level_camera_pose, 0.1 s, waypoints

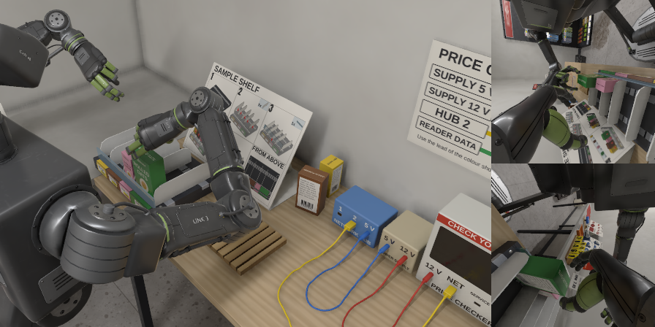R -253 685 965, -45 71 54, -77 0 -64, 64, tips 15 8 125, 24 86 126, 6 86 125, -10 40 66, -22 39 59. L -360 601 1133, 64 75 19, -29 1 96, 69, tips 15 -5 124, 24 -89 125, 6 -89 125, -10 -40 66, -22 -39 60. Base. Camera 887, 0 61 80, 100 0 0
R437671491455571554423500436064t500500500i500500500m500500500r500500500l500500500 L410650533564575519471501596069t500500500i500500500m500500500r500500500l500500500 B500500500

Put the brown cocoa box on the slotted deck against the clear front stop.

R451669489462575555409478466064l501500500 Lt500501500r500500499l501500499
